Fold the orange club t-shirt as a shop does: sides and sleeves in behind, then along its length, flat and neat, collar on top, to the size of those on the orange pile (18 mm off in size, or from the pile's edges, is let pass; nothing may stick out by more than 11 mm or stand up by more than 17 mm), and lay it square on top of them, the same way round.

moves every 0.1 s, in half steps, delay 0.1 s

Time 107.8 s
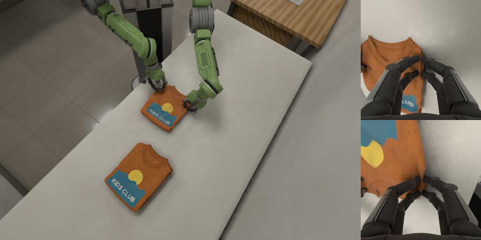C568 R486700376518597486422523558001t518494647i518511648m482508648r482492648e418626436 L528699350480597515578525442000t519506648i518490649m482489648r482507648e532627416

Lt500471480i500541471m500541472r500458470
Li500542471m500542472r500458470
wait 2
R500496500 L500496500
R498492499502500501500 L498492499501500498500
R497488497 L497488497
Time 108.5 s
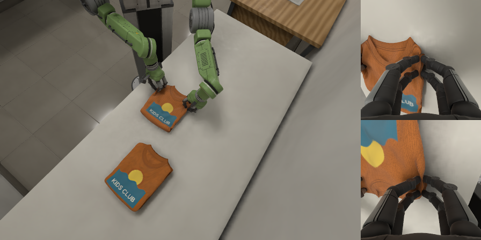C568 R486699376518597486422523558001t518494647i518511648m482508648r482492648e418626436 L528699350480597515578525442000t519506648i518490648m482489648r482506648e532627416

R495486496502500501500 L495486496499500497500
R494482494502500501500 L493482496499500496500
R494478494504500499500 L492478493499500496500
R493476489 L490474491499500496500
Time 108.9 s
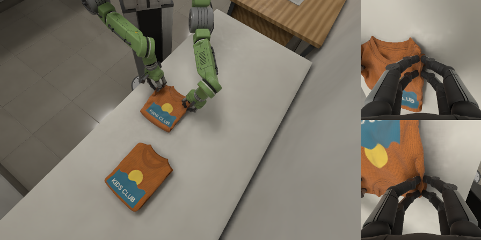C568 R485696375518598488422522559001t518494647i518511648m482508648r482492648e419625436 L526695348483597515578523442000t519506648i518490648m482489648r482506648e531626416

R491474489504500501500 L489472488499502496500
R490470486 L489470488500502494500
R488470486504498501500 L490470486498500493500
R488470486504498501500 L488470486498500493500
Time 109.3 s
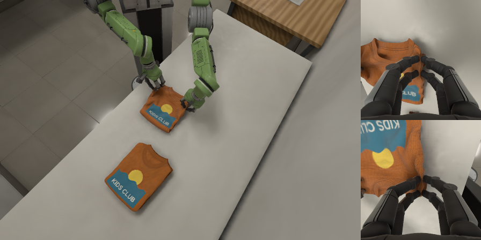C568 R483690372518598491422520559001t518494647i518511648m482508648r482492648e421624436 L524689345487598514579519441000t519506648i518491648m482489648r482506648e529624414

R488470486504500501500e514486494 L488470486500500494500e494496492
R488470484504500501500e508490496 L486468485499500496500e493486483
R486470483506500502500e516490490 L484470483499500496500e497488491
R487468481 L484468483500500494500
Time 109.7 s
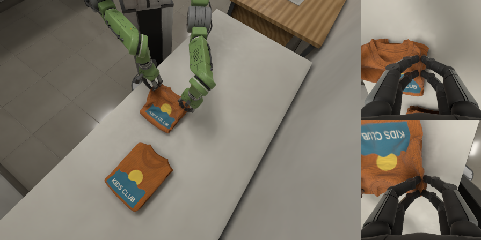C568 R480683368518598494421518559001t518494647i518511648m482508648r482492648e424622435 L522683342491599513580515441000t519506648i518491648m482489648r482506648e528622411

R484470483504500501500 L484470483500500494500
R483468482504500501500e517504486 L485466481500500494500
R483468480504500501500e518506483 L483468482499500496500
R484468478503500503500t501530482 L483466480497502495500
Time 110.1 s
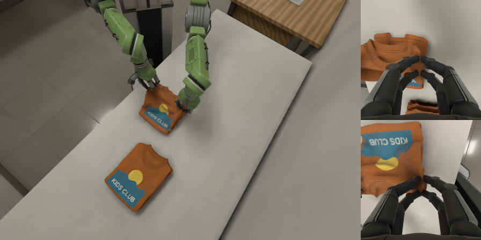C568 R477677364517598497421516560001t518494647i518511648m482508648r482492648e427622432 L518677337496599513580512441000t519506648i518491648m482489648r482506648e525619406

R484466478504498501500 L484466478498502493500
R483468480506498502500 L482468478500500494500
R482466478 L480466477500500494500
R480466475504500501500 L480466477500500494500i500541472
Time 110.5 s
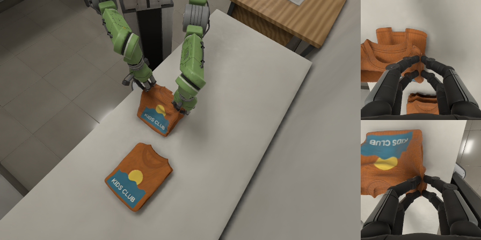C568 R473670359516599500421513559001t518494648i518511648m482508648r482492648e431619428 L514670332500599513580507440000t519506648i518491648m482490648r482506648e522614401

R480466475504500501500 L480466477497500495500
R480464475504500501500i500458472 L480466475497500495500
R480464475504500501500e508492481 L479464475499500496500e484462470
R480468475503500503500 L480466477500500494500
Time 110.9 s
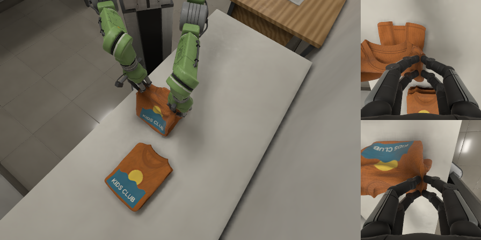C568 R469663353516599503421511560001t518494648i518511648m482508648r482492648e433617423 L510663327504599512580504440000t519506648i518491648m482490648r482506648e519608395

R482472478503500503500e509476471 L483472480e490482484
R484476483504500501500 L486476483499500496500
R488478486 L488478484499500497500
R493482489502500501500 L491484489499500497500
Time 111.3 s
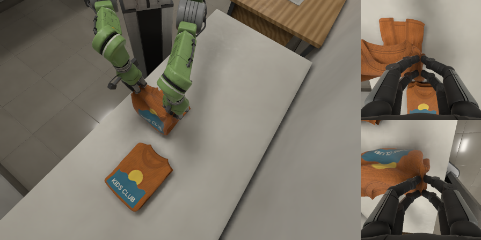C568 R465658349516599506420509560001t518494648i518511648m482508648r482493648e435612418 L507658322508599512580501440000t519506648i518491648m482490648r482506648e516604390

R494488494 L494488494
hold
R499498502
R501498503
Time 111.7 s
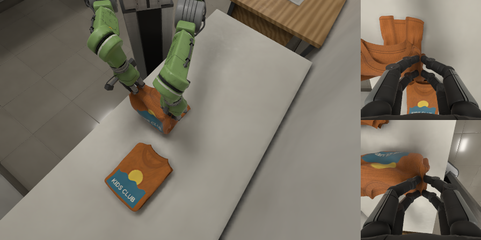C568 R464656347516599506420509560001t518494648i518511648m482508648r482493648e435611417 L506656321508599511580500440000t519506648i518491648m482490648r482506648e516602389

hold
L501498503
hold
hold
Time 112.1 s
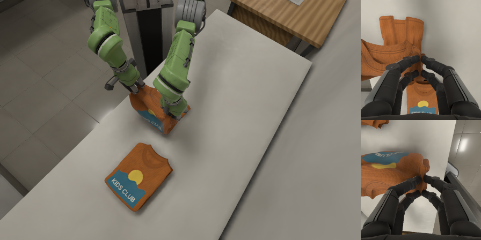C568 R464656347515599506420509560001t518494648i518511648m482508648r482493648e435611416 L506656321508599511580500440000t519506648i518491648m482490648r482506648e516602389

L503498503
hold
hold
hold
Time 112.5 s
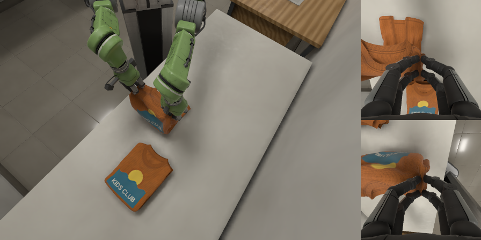C568 R464656347515599506420509560001t518494648i518511648m482508648r482493648e435611416 L506656321508599511580500440000t519506648i518491648m482490648r482506648e516602389

hold
hold
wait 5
R501492503498500499500 L501492503498500499500e501510498
R501486503494502500500 L503484503496500501500
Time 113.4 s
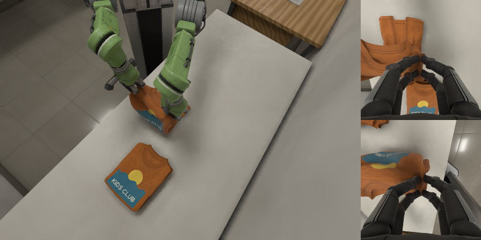C568 R464656347515599506420509560001t518494648i518511648m482508648r482493648e435612417 L506656321508599511580500440000t519506648i518491648m482490648r482506648e516603389

R504478501492502500500 L503478503494502500500
R506470502488502498500 L506470502491502501500
R504464501486504498500 L504464501491502503500
R504460501484506497500e496510513 L506458500489500503500
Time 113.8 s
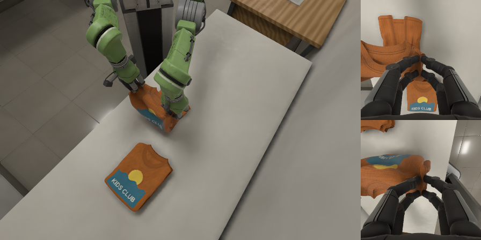C568 R465651347516599499421514560001t518494648i518511648m482508648r482492648e434612419 L507651320507600506580498440000t519506648i518491648m482490648r482506648e517604392

R504454499482506497500e496514513 L506454500489500503500
R504452499480506496500e495512515 L505450497487502502500
R505450497478506497500e495506515 L506448495487502502500
R504452499480506498500e495504515 L505450497486502504500
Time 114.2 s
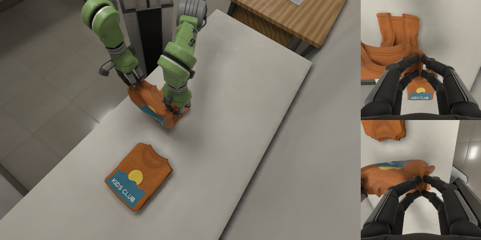C568 R466642346519597484425524561001t518494648i518511648m482508648r482492648e433614423 L508641319505600496579494439000t519506648i518491648m482490648r482506648e517603394

R503450499480506498500e496502513 L505450497486500504500
R503450497480506498500e497506510 L503450499486500504500e505486510
R503450497478506495500 L503450497486502504500
R503450497478506495500 L503450497487502502500
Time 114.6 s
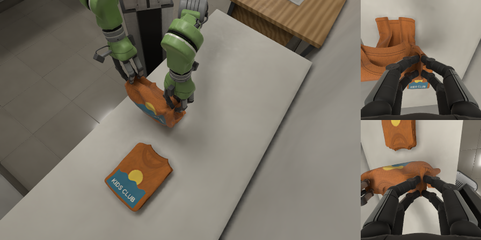C568 R466631344519593469428535560001t518494648i518511648m482508648r482492648e432615425 L508631318502599486579490440000t519506648i518491648m482490648r482506648e519601396

R503452497480506498500 L502450494487502502500
R503450497480506498500 L500450494486502504500
R500450494478506495500 L502450494486502504500
R502450494478504495500 L501450496486502504500
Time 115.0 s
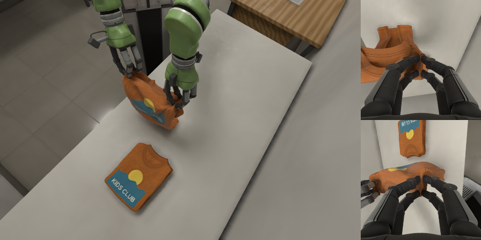C568 R467621343520587454431546556001t518494648i518511648m482508648r482492648e432616426 L508621316500597477578486440000t519506648i518491648m482490648r482506648e519599396

R502450494478504497500 L501450496486500504500
R499452496480506498500 L500450494484500504500
R499452496480506498500 L500448494484502504500
R500452494480506496500 L500450494487502502500
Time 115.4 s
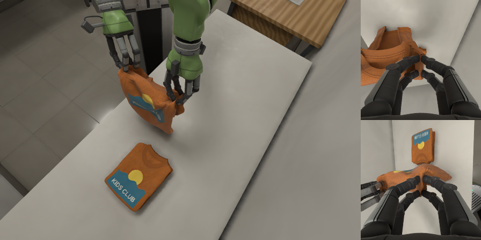C568 R467610340520578441435556551001t518494648i518511648m482508648r482492648e432617426 L508610314497594466578481441000t519506648i518491648m482490648r482506648e519597396

R500454494484504497500 L498452493491502501500
R498456493490502499500 L498456493494500500500
R498462493 L498462493497500501500
R499468496 L499468496
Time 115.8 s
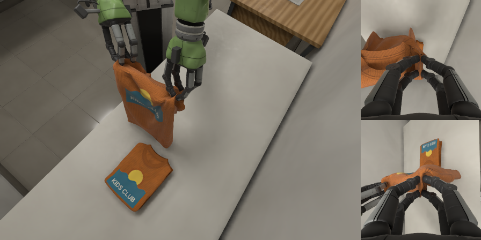C568 R466601338520572433437561547001t518494648i518511648m482508648r482492648e433615423 L508601312496592461578478441000t519506648i518491648m482490648r482506648e519593394

R501476498 L501474496
R500482500e504496493 L501482498e500478500
R500490500e506500487 L499490502
Re505502491
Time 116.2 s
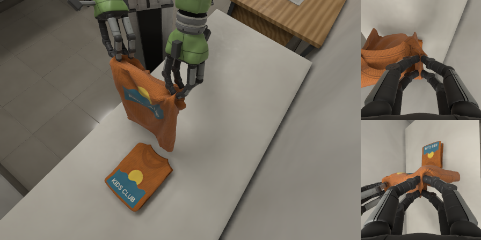C568 R466596337520571433437562547001t518494648i518511648m482508648r482492648e434613421 L507596310495592461578479441000t519506648i518491648m482490648r482506648e519588393

hold
hold
L501498503
hold
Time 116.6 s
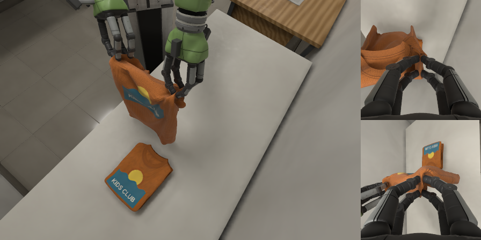C568 R466596337520572433437561547001t518494648i518511648m482508648r482492648e434613420 L507596311495592461578479441000t519506648i518491648m482490648r482506648e519588393

R501498504
hold
hold
hold
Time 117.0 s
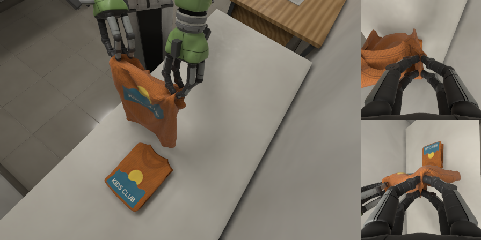C568 R466596337520572433437561547001t518494648i518511648m482508648r482492648e434613420 L507596311495592461578479441000t519506648i518491648m482490648r482506648e519588393

hold
hold
hold
hold
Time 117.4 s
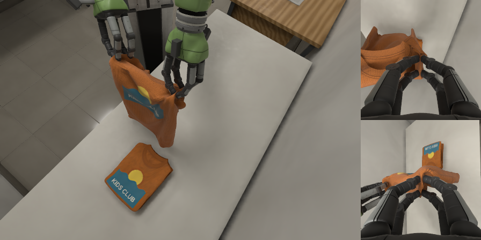C568 R466596337520572433437561547001t518494648i518511648m482508648r482492648e434613420 L507596311495592461578479441000t519506648i518491648m482490648r482506648e519588393

hold
hold
hold
hold
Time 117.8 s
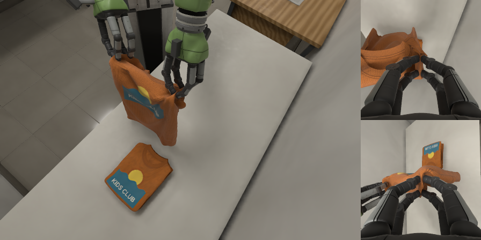C568 R466596337520572433437561547001t518494648i518511648m482508648r482492648e434613420 L507596311495592461578479441000t519506648i518491648m482490648r482506648e519588393

hold
hold
hold
hold
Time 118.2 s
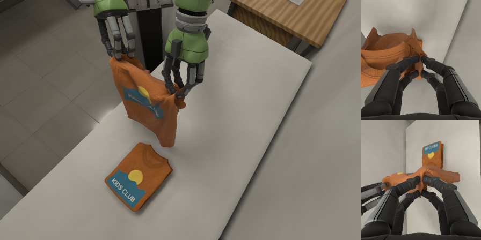C568 R466596337520572433437561547001t518494648i518511648m482508648r482492648e434613420 L507596311495592461578479441000t519506648i518491648m482490648r482506648e519588393

hold
hold
hold
hold
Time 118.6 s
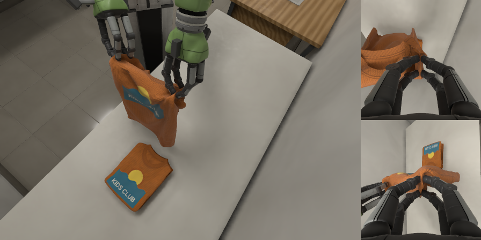C568 R466596337520572433437561547001t518494648i518511648m482508648r482492648e434613420 L507596311495592461578479441000t519506648i518491648m482490648r482506648e519588393

hold
hold
R500500506 L500500506
R497502510 L499502510
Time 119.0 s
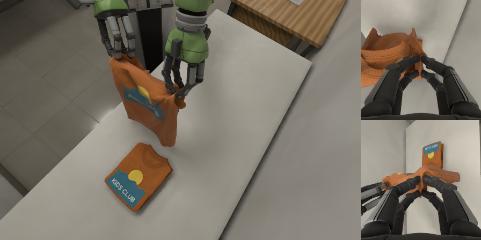C568 R466596337520572433437561547001t518494648i518511648m482508648r482492648e434613421 L507596311495592461578479441000t519506648i518491648m482490648r482506648e519588393

R496504513e499504504 L496504513e500500513
R497504516 L495504515e499500516
R497508518e490502518 L497506518e500502508
R495510522502500501500 L495510522e500512513
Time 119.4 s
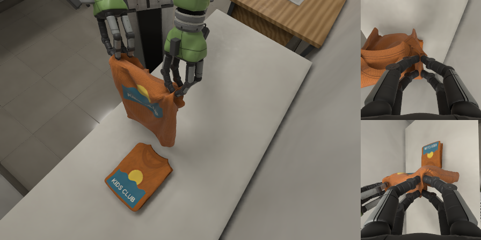C568 R465597339520571433437562547001t518494648i518511648m482508648r482492648e433615423 L507597313495592461578479441000t519506648i518491648m482490648r482506648e519589396

R497512524 L497512524500500500500e499514516
R496514526502500501500 L498514527e500514519
R497518529502500501500 L497516529503500499500e501508525
R499518531504500501500 L499518531e502508528
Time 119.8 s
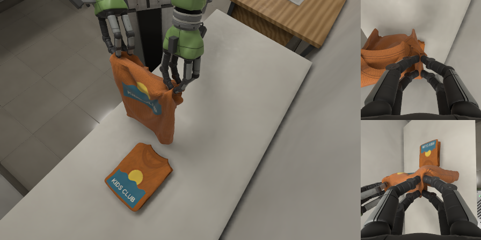C568 R464600344520572434436561548001t518494648i518511648m482508648r482492648e430616428 L506600318495592461578479441000t519506648i518491648m482490648r482506648e519592401

R500520534504500501500 L501520532502500501500e504510528
R503520532504498501500 L503520532504500501500
R505520531504498501500 L505522533504500499500
R505522531506500500500 L505522531
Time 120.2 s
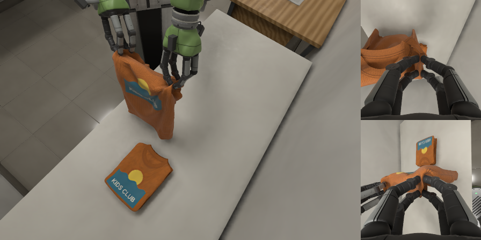C568 R464605350520574436435559549001t518494648i518511648m482508648r482492648e426618433 L506605324495593463578480441000t519506648i518491648m482490648r482506648e520595407

R507524531506498500500 L508524530504498499500
R507524531506498502500 L508524530
R509524532506498502500 L509526532504500499500
R511526533506498502500 L511526533504500499500
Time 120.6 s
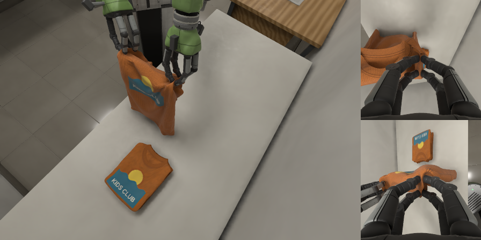C568 R466610357520577439435556550001t518494648i518511648m482508648r482492648e422618437 L507610330496594465578481441000t519506648i518491648m482490648r482506648e521599413

R513526533506498502500 L513526533504500499500
R513528533506498502500 L513528533504500499500
R513528531508498500500e482512499 L513528531506500500500
R515528532508498500500 L515528532506500500500
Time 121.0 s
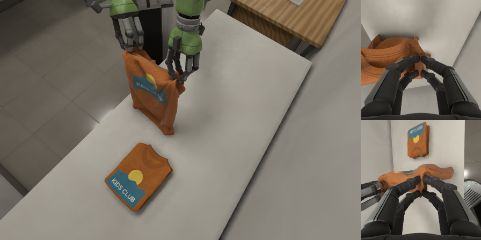C568 R468616363520580443433554552001t518494648i518511648m482508648r482492648e417620438 L510616337497595468578483440000t519506648i518491648m482490648r482506648e522602419

R517530533508498502500 L517530533506498500500
R517530533508498502500 L517530533506498500500
R517532533508498500500 L517530533504500499500
R519532533508498500500 L517532533504500499500
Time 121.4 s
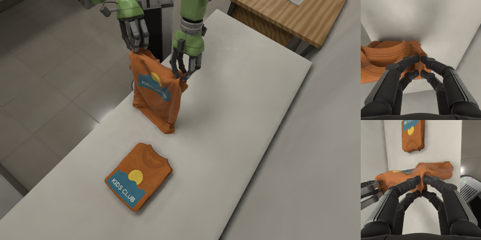C568 R472623370520583448432550554001t518494648i518511648m482508648r482492648e412621437 L513623343497596472579485440000t519506648i518491648m482490648r482506648e524606425

R521532534510496501500 L519534533506500500500
R521532534510496503500 L522534532507500498500
R521534534510498503500 L522536532507498498500
R522536532510498501500 L522536532506498500500
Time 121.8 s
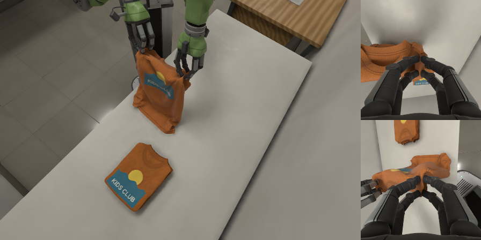C568 R476630376520586454430545555001t518494648i518511648m482508648r482493648e409622434 L517630350498597476579487440000t519506648i518491648m482490648r482506648e526610431

R523536532510496501500 L522536532508500500500
R523536532510496501500 L523536532509500499500
R523536532510496501500 L523538532507500498500
R523536532512496502500 L523538532506498500500
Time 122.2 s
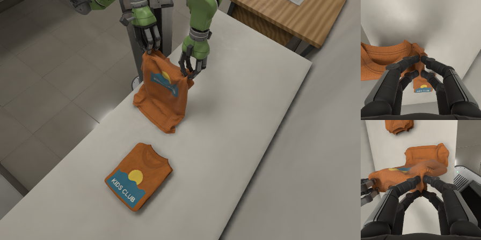C568 R481638383520590461428541557001t518494648i518511648m482508648r482493647e408624431 L522638356498598481579490439000t519506648i518491648m482490648r482506648e527613437

R523538532511496504500 L525538533506498500500
R523540532511498504500 L525540533509500499500
R525540533512496502500 L523542534509500499500
R525540533512496502500 L523542532509498499500
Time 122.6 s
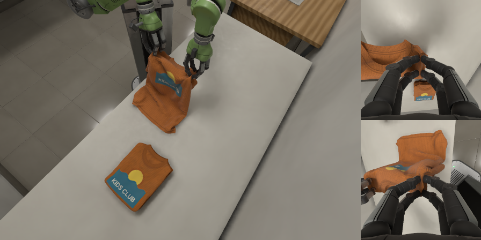C568 R486647390518593468426534558001t518494648i518511648m482508648r482493647e410626428 L527647363498599487579493439000t519506648i518491648m482490648r482506648e528616443

R525540533512496502500 L525542533509498499500
R525542533512496502500 L525542533509500499500
R524540530512496502500 L523540532507500498500
R522538530510496501500 L522538530507498498500
